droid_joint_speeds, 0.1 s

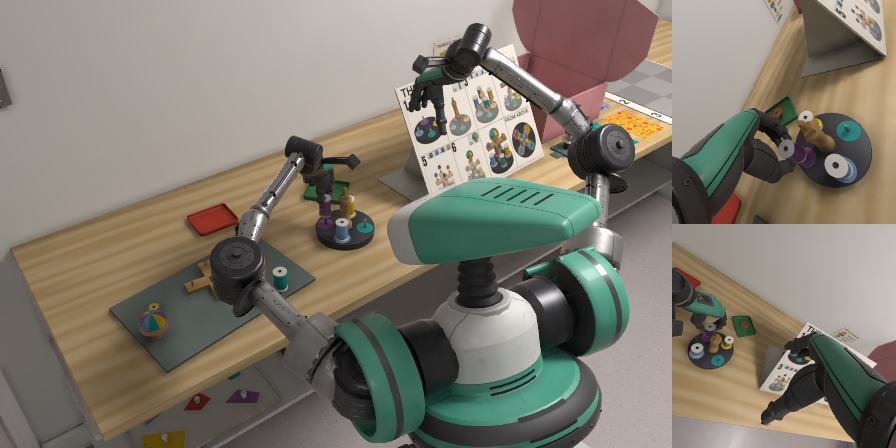R joints 151 41 -83 85 -89 99 -136, 573 -168 323, 0 0 -100, 100 0 0, 96, tips 15 -12 123, 21 106 124, 4 106 125, -13 107 122, -28 104 102. L joints 124 28 -88 76 90 -63 14, 691 29 96, 1 -1 -100, -80 59 -2, 21, tips 15 -29 124, 23 -67 125, 6 -64 125, -10 -43 56, -22 -42 51. Torso joints 80. Base. Camera -442 521 960, 72 -33 -61, -42 -91 -1

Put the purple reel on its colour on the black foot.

[0.00, 0.00, 0.00, 0.00, 0.00, 0.00, 0.00, 0.00, 0.000, 0.000, 0.000, 0.000, 0.000, 0.000, 0.000, 0.000, 0.000, 0.000, 0.000, 0.000, 0.000, 0.000, 0.000, -0.04, 0.00, -0.01, 0.01, -0.02, 0.03, 0.00, 0.94, 0.000, 0.000, 0.000, 0.000, 0.000, 0.000, 0.000, 0.000, 0.000, 0.000, 0.000, 0.000, 0.000, 0.000, 0.000, 0.000, 0.000, 0.000, 0.00]
